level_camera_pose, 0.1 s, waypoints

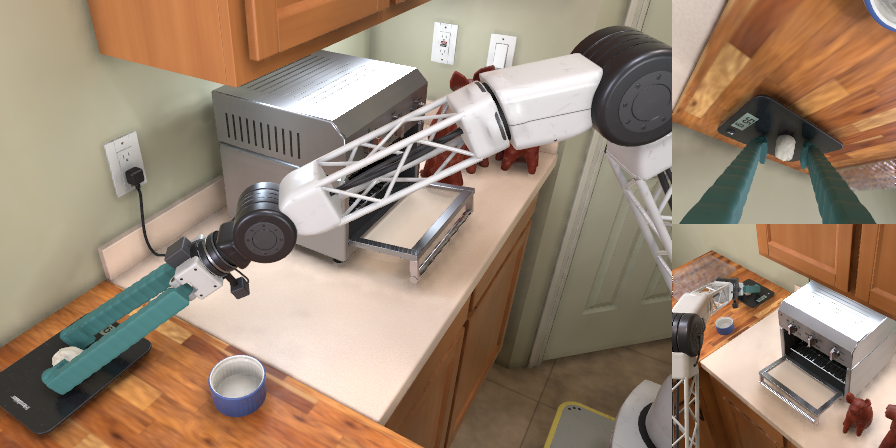R -432 678 624, -81 59 -8, 9 0 -100, 64. Camera 1641, 0 56 83, 100 0 0
R392669406419559492509500400064

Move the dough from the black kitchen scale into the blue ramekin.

R392669406420559493509500400025
